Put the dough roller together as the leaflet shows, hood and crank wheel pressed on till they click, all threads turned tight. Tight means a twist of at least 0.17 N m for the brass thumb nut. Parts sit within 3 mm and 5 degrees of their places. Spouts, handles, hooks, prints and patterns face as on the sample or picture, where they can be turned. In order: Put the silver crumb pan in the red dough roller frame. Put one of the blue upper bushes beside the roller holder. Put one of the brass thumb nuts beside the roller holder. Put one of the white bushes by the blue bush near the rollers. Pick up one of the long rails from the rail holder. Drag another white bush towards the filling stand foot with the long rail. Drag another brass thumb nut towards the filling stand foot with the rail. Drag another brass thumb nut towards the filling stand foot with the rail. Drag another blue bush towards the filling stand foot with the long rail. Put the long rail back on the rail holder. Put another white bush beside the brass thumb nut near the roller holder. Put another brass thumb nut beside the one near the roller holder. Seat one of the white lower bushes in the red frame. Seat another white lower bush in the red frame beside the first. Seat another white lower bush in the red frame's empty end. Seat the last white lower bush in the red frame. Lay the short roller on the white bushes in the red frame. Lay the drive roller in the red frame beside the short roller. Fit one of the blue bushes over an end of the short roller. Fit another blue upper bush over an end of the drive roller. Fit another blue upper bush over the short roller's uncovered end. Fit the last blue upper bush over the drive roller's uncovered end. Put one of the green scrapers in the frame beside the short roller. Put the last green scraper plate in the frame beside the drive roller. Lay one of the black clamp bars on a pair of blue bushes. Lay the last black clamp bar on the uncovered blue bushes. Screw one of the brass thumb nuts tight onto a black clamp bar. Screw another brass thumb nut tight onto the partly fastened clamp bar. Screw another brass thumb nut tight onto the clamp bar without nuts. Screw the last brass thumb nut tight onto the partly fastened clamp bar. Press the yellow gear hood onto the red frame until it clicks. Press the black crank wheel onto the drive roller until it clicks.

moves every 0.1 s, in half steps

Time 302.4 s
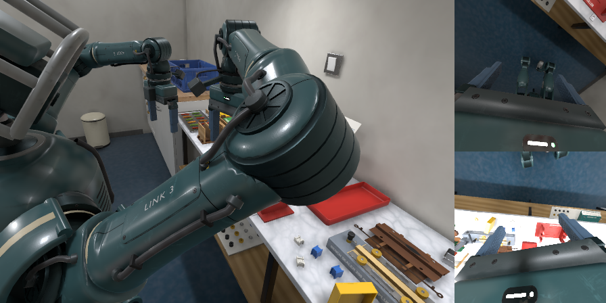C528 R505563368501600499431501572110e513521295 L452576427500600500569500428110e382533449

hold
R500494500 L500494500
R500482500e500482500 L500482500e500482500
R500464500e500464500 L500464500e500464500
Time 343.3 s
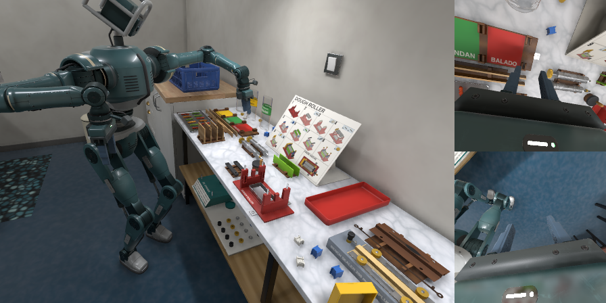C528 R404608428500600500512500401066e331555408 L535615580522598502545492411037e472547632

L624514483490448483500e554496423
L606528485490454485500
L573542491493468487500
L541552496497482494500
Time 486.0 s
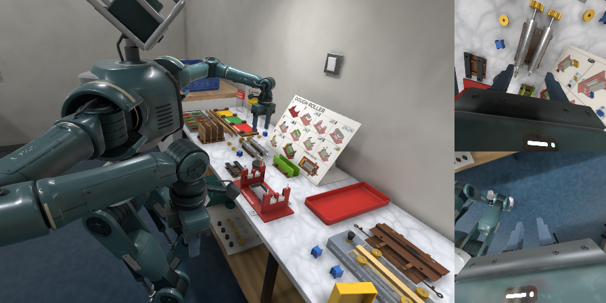C528 R484609340500600500542500409027e421554298 L544619528497600500587503549064e478553559

L510568533501518494500
L504558511500508498500
L502538502
L500518500500500498500
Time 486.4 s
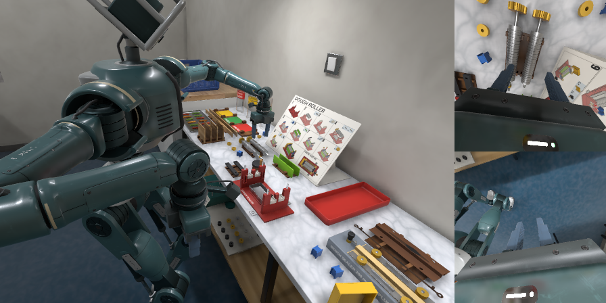C528 R484609340500600500542500409027e421554298 L545631532499600500591500541064e478556559

L500506500
hold
hold
hold
L500508500500500500474
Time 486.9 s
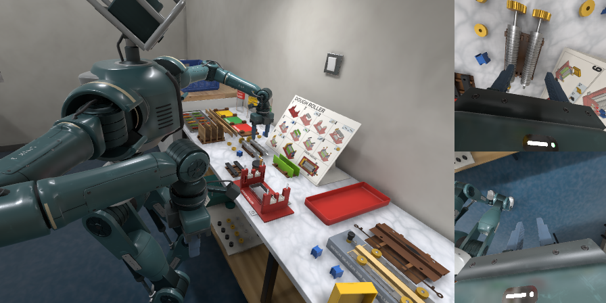C528 R484609340500600500542500409027e421554298 L545632532500600500591500541064e478556559

L498516500
L498524502
L498526502
L498528500
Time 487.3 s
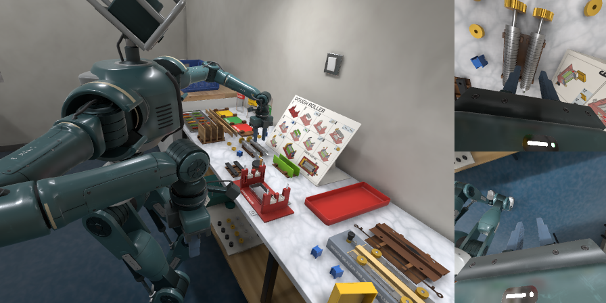C528 R484609340500600500542500409027e421554298 L545637532500600500591500541038e479557559

L498528500
L500532500
L500536500
L502534500
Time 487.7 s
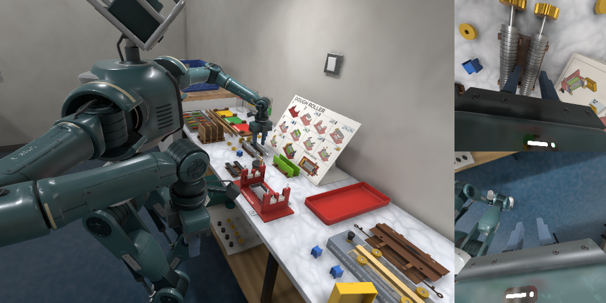C528 R484609340500600500542500409027e421554298 L545644532500600500591500541038e480559558

L500526500
L500514500
hold
hold
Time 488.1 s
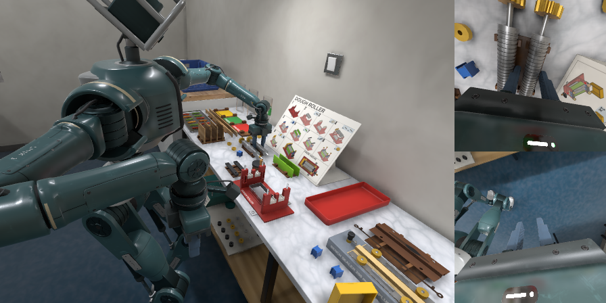C528 R484609340500600500542500409027e421554298 L545647532500600500591500541038e481560557

L500500500500500500462
hold
hold
hold
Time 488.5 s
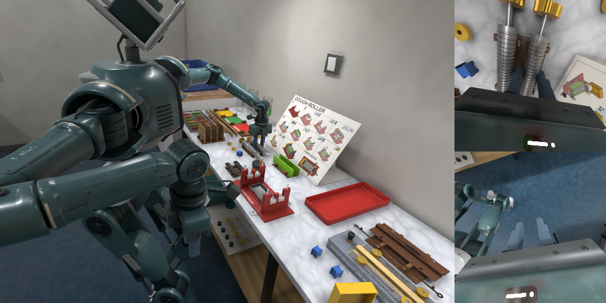C528 R484609340500600500542500409027e421554298 L545647533500600500591500541029e481560557

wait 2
L498488500
L498474500
L498454498
L502440500
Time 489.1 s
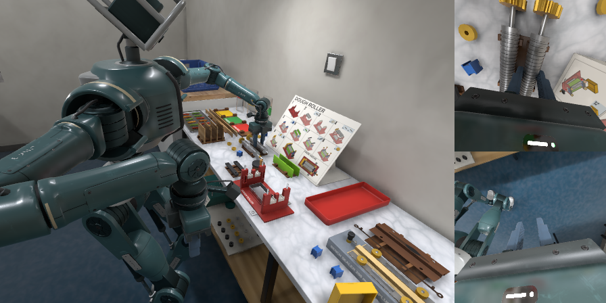C528 R484609340500600500542500409027e421554298 L544642532500600500591500541029e480559558

L502420500e486474509
L500404498
L499398484
L497408465
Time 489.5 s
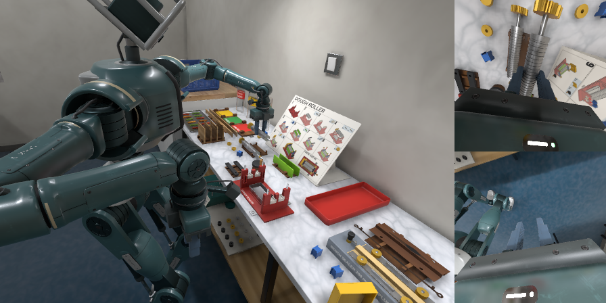C528 R484609340500600500542500409027e421554298 L544624531500600500591500541029e476554560

L497432432
L498458402
L496480377
L496492367e563488462
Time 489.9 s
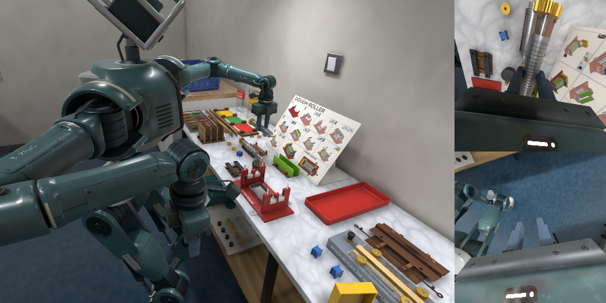C528 R484609340500600500542500409027e421554298 L544614513500600501591500541029e483552556

L495498362e574486448
L496498360e578490438
L493498362e575494432
L493498362498502500500e572494425
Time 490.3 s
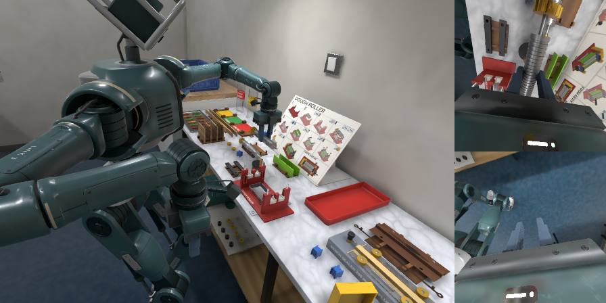C528 R484609340500600500542500409027e421554298 L543614484500600501591500541029e499550544

L495500364e570498414
L495498362e566496405
L495500364
L494502370
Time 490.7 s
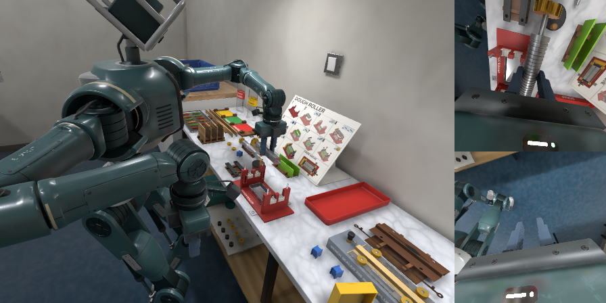C528 R484609340500600500542500409027e421555298 L542614455500600500591500540029e513550523

L496516391
L497528416
L499532453
L500528482
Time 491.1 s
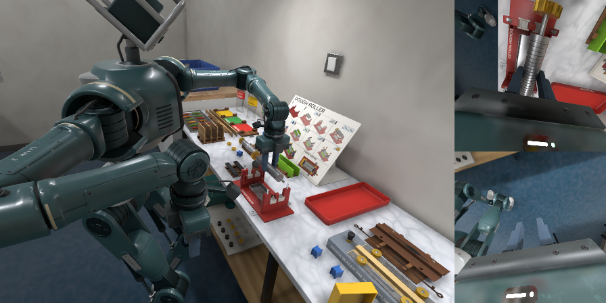C528 R484609340500600500542500409027e421555298 L541619436500600501592500540029e519553507

L500516498
L500504502
hold
L500498502
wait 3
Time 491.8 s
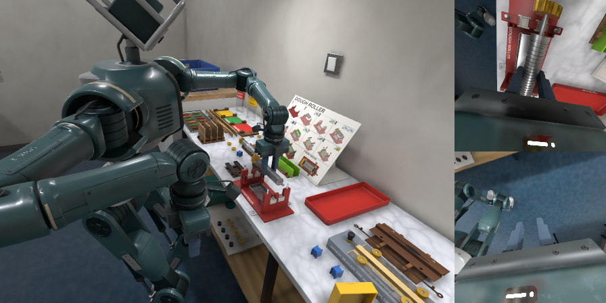C528 R484609340500600500542500409027e421555298 L541622436501600500592499540029e520554507

L502510502
L504524503
L504536503500500502500
L504540503
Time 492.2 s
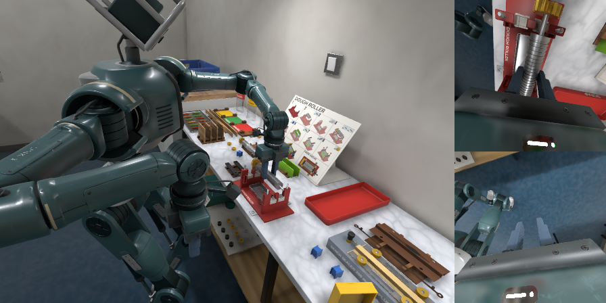C528 R484609340500600500542500409027e421555298 L542628437500600500592500540029e520557507

L502536502
L500526500
L500518500
L500516500
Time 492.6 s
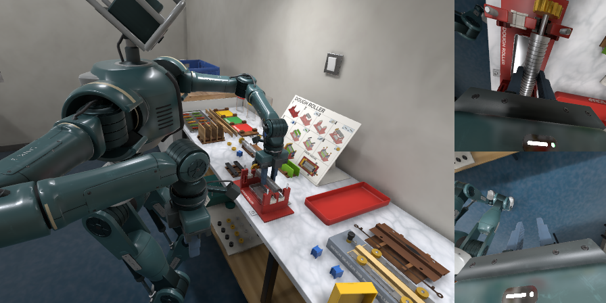C528 R484609340500600500542500409027e421555298 L542634437500600500592500540029e519560506

hold
hold
hold
L498498500
hold
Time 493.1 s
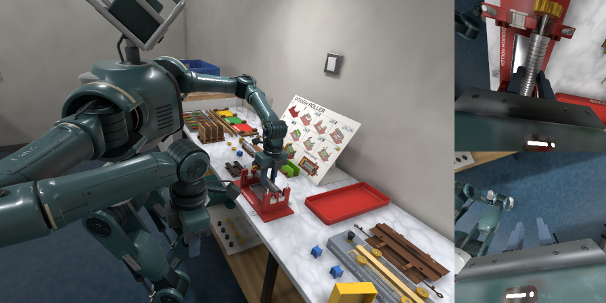C528 R484609340500600500542500409027e421555298 L542634437500600500592500540029e519561506

L500500500
L500502500
L500502500
L500502500500500500510
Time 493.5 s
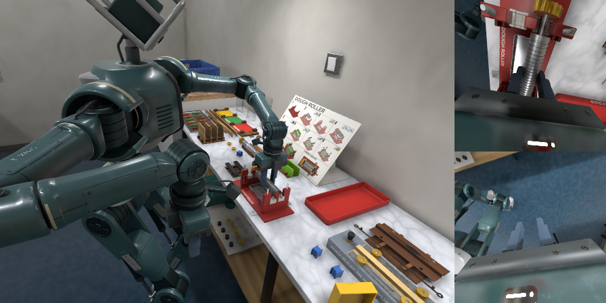C528 R484609340500600500542500409027e421555298 L542635437500600500592500540029e519561506

L500500500500500500509
hold
hold
L500498500
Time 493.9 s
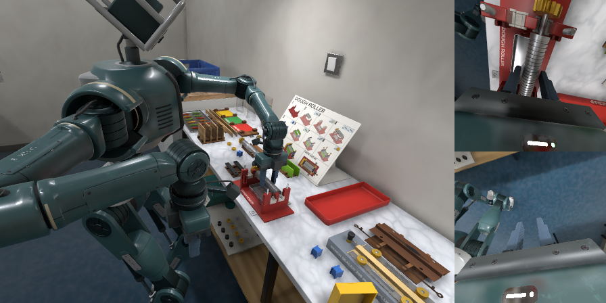C528 R484609340500600500542500409027e421555298 L542635437500600500592500540038e519561506

L500488500
L500472500
L500448500
L500430500
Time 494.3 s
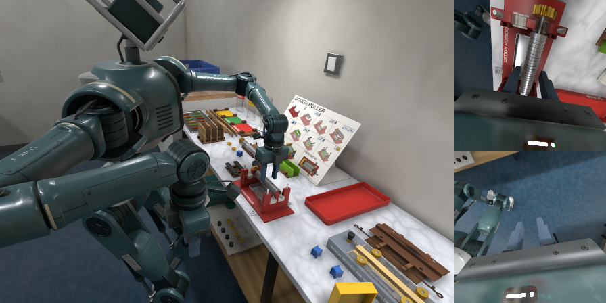C528 R484609340500600500542500409027e421555298 L542627437500600500592500540038e520558507

L500436500e500458502
L499454504500500500526e499472504
L498472520e494482521
L498482540
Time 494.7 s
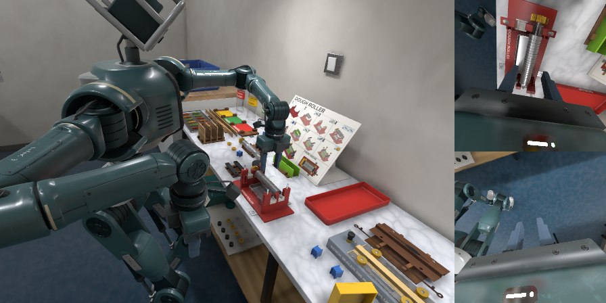C528 R484609340500600500542500409027e421555298 L542618439500600500592500540052e519552509

L494488572
L492494600
L491500625
L491500635
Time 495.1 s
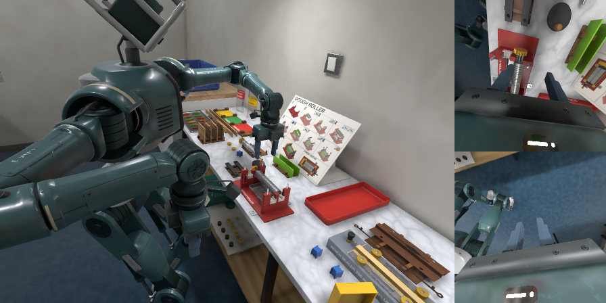C528 R484609340500600500542500409027e421555298 L540617461500600500592500540064e512551527

L490500639
L490500641502498500500e419496598
L490500641
L490500641
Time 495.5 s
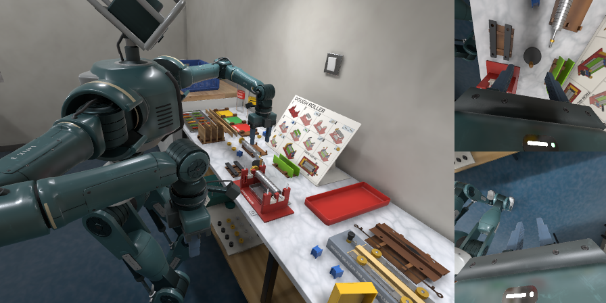C528 R484609340500600500542500409027e421554298 L538617491500600500591500541064e495551548

L488502640
L488502638
L490512629
L491528613
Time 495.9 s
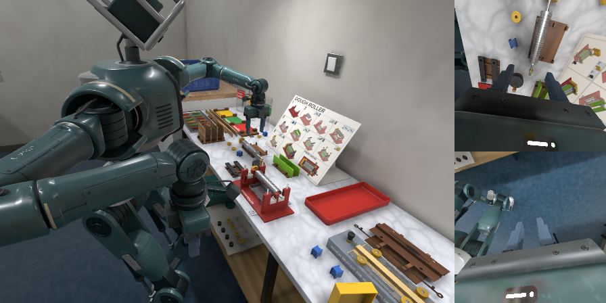C528 R484609340500600500542500409027e421554298 L535619519500600500591500541064e476554560

L494552580
L496566548
L500560522
L501540506
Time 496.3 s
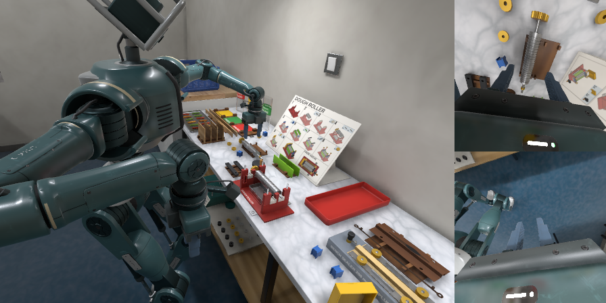C528 R484609340500600500542500409027e421554298 L535631528499600500591501541064e471556562

L500520500
L500506500
hold
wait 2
L500508500500500498474
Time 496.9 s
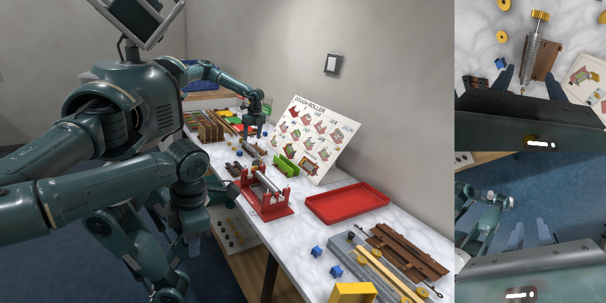C528 R484609340500600500542500409027e421554298 L535632528500600500591500541064e471557562

L498516500
L496522499
L496524497
L496526497e506498499
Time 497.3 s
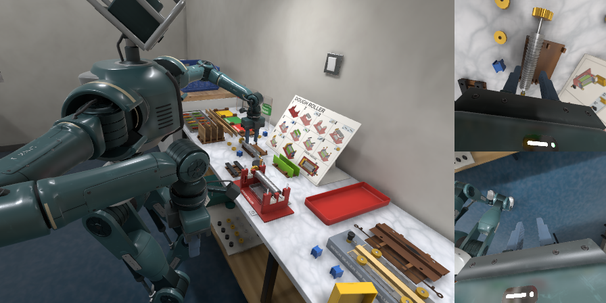C528 R484609340500600500542500409027e421554298 L534637528500600500591500541038e472557562

L496528499
L500530500
L500536500
L500534500
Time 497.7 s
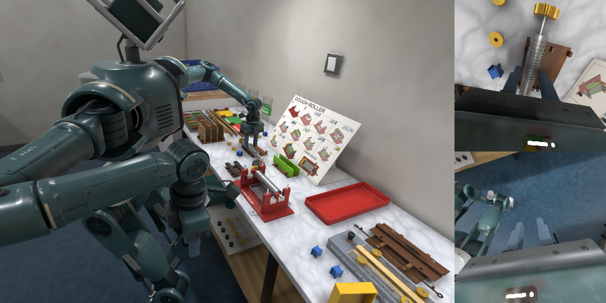C528 R484609340500600500542500409027e421554298 L534644528500600500591500541038e473558561

L500526500
L498514500
hold
L500500500
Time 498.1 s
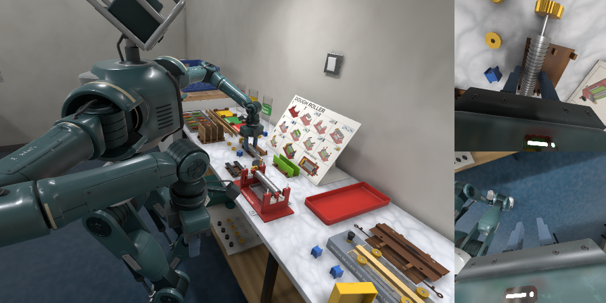C528 R484609340500600500542500409027e421554298 L533647528500600500591500541038e474559560

L500500500500502500462
L500500500
L500500500500500500500
hold
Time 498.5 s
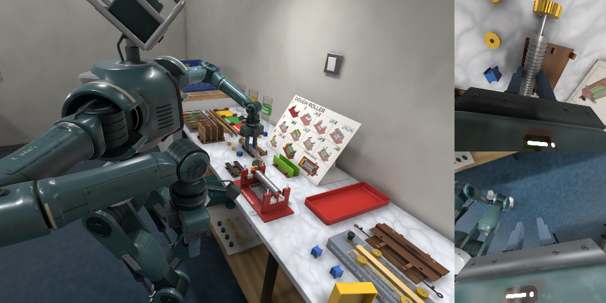C528 R484609340500600500542500409027e421554298 L534646528501600500591499541029e474559560

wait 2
L498488500
L498474500
L498454498
L500438498
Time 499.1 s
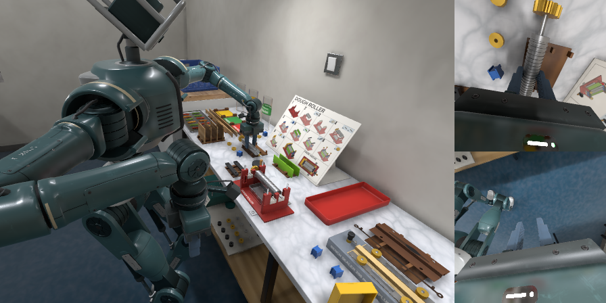C528 R484609340500600500542500409027e421554298 L533642528500600500591500541029e473558561

L502416500
L502402498
L499398484500500498500
L499406463504500493500
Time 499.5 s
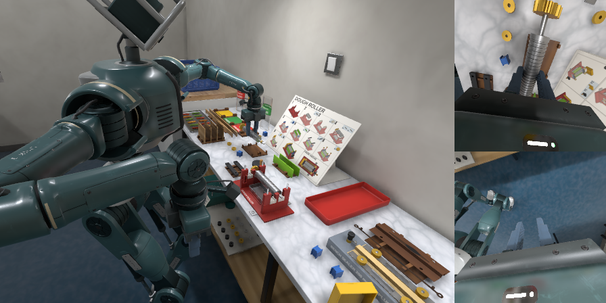C528 R484609340500600500542500409027e421554298 L533623526501600500591499541029e469555563

L502430431507500485500
L502458400510500480500e538482483
L502482378511500476500
L502492368511500474500
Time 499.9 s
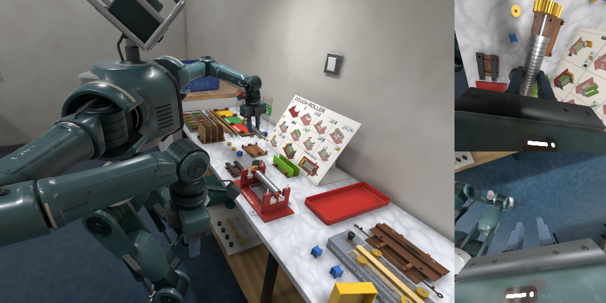C528 R484609340500600500542500409027e421554298 L534613508515599507590483540029e476552560

L501498364511500474500
L502498362512500472500
L502496362512500472500e619492398
L500496361510500471500e614492372
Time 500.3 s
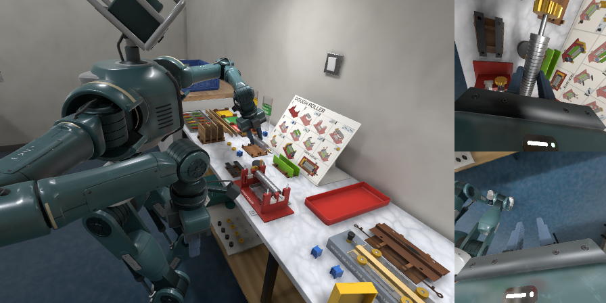C528 R484609340500600500542500409027e421555298 L534613479534593516585462537029e500551542

Re500500500 L501494364512500472500
L501494365512500472500
L499498365511500474500
L496508369511500476500e543498327
